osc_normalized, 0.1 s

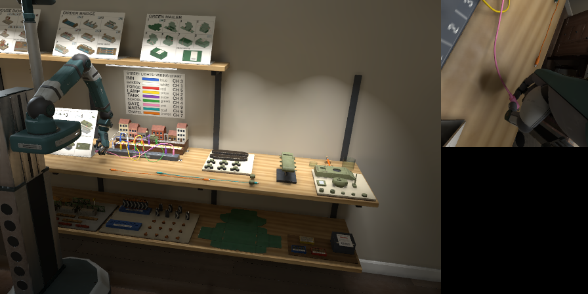R 98 383 63, -63 -13 -77, 71 -51 -49, 2, tips 18 34 106, 18 58 107, 6 45 64. Base. Camera 1079 -1374 822, -12 93 -35, 99 15 4

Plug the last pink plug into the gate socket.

[0.015, -0.022, 0.035, 0.100, 0.039, 0.160, 0.99, 0.000, 0.000, 0.000, 0.000, 0.000, 0.000, 0.000, 0.000, 0.000, 0.000, 0.000, 0.000]
